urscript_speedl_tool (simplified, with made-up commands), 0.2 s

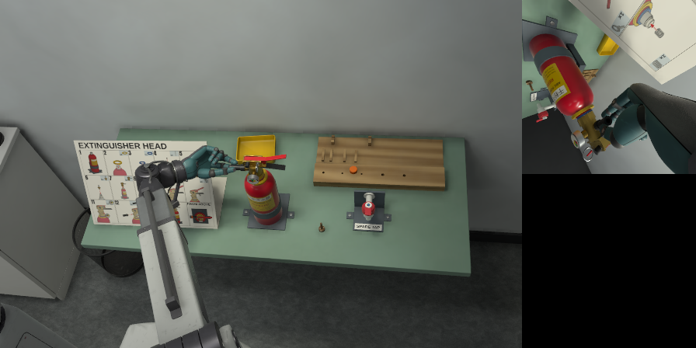R -281 1290 872, 99 0 -16, 14 46 88, 9, tips 15 36 122, 23 61 123, 6 59 123, -8 30 73, -16 30 63. Base. Camera 1557, -13 83 54, 99 15 0

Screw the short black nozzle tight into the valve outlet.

speedl(in_tool([0.001, -0.002, 0.000, -0.02, 0.01, 1.95]), a=5)
rq_move(255)
set_thumb([-0.001, 0.021, -0.015])
set_index([0.000, -0.017, -0.005])
set_middle([-0.001, -0.006, -0.005])
set_ring([0.001, -0.005, -0.015])
set_little([0.002, -0.002, -0.007])
set_base([0.000, 0.000, 0.00])
